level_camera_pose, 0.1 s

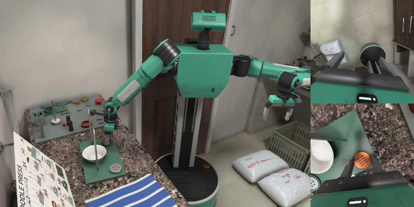R -230 777 1027, -18 98 -1, -10 -1 99, 55. L 641 626 1045, 0 100 0, -100 0 -7, 110. Base. Camera 814, 2 47 88, 100 -3 0
R443694507482598499490499599055 L660656511500600500400500493110 B500500500

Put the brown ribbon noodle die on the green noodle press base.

R443695507482598499490499599045
